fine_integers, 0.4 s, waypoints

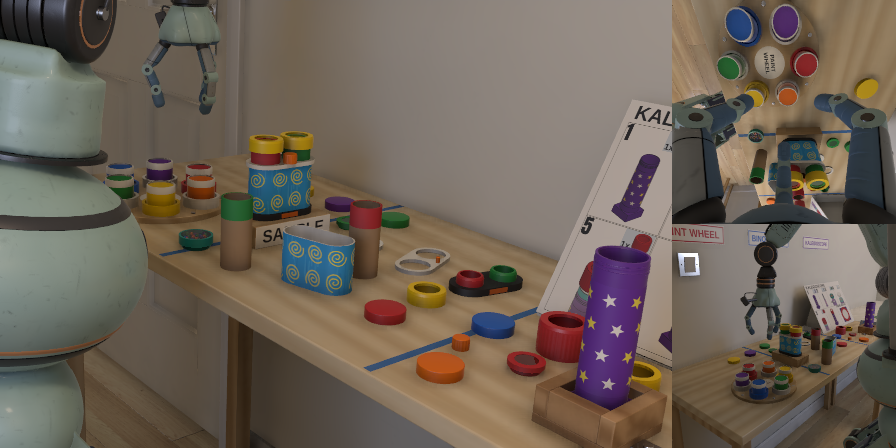R 322 234 180, 1 1 -100, 82 -57 0, 77, tips 0 -46 146, 40 23 147, -40 23 146. Base. Camera -523 -990 451, 66 68 -30, 73 -68 6
32219,23384,17981,-27807,-14568,-194,7708,0,-4638,14619,4037,2332,14663,-4032,2341,14643,0,0,0

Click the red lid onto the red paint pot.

30508,8950,18964,-27117,-15967,-91,7751,0,-4657,14620,4020,2357,14658,-4058,2367,14646,-6,-2,0
